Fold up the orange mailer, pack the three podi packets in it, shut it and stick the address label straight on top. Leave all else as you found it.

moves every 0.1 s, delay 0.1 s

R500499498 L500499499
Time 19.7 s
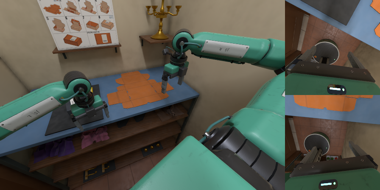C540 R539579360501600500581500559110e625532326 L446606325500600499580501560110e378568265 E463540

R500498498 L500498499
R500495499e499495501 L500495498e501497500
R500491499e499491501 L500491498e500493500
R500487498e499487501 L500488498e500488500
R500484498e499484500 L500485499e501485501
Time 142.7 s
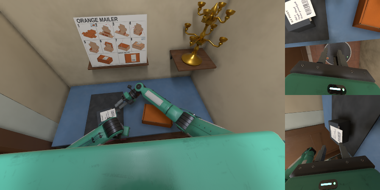C556 R457676342422544456539590521045e561637297 L470672296502599517599500484033e391642242 E495556

R502498499 L502500499
hold
hold
hold
R500512499
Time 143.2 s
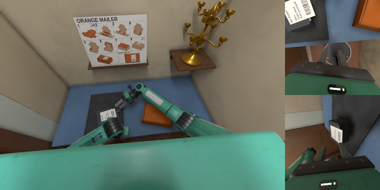C556 R458676342422544456539590521045e561637297 L470672296502599517599500484033e391642242 E495556

R499525499
R497531499
R495528498
R487519493
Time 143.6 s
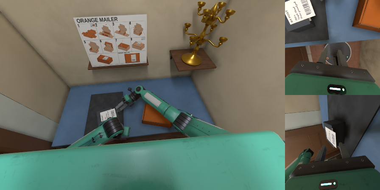C556 R457686341422544456539590521045e558637297 L470672296502599517599500484033e391642242 E495556

R481510488
R481503487
R487501491 L500499499
R493499495
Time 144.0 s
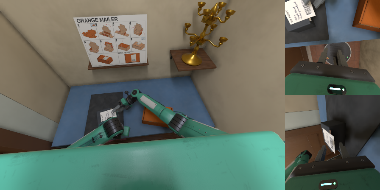C556 R450690337422544456539590521045e551638295 L470672296502599517599500484033e392642242 E495556

hold
hold
R502499499500500500460
R501499499500500500460
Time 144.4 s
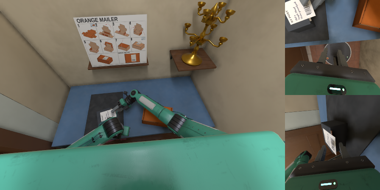C556 R448690337422544456539590521041e550638295 L470672296502599517599500484033e391642242 E495556

R501499499500500500470
hold
hold
hold
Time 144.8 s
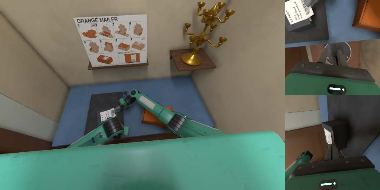C556 R448689337421543456538590520002e550638295 L470672296502598517599500484033e391642242 E495556

R503496500
R505488501e511499504
R508478502e516498506
R511471503
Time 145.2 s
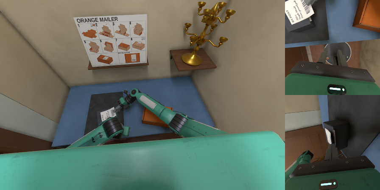C556 R449686337422544456539590520000e552638295 L470672296503599517599500484033e392642242 E495556

R514466505
R516466506
R511478504
hold
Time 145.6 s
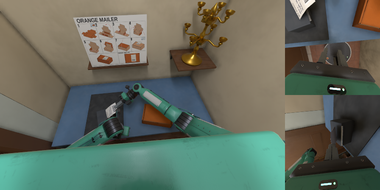C556 R454674340422545457539589521000e560637297 L470672296502599517599500484033e391642242 E495556

hold
hold
R516498496500511504500
R532496492500523507500
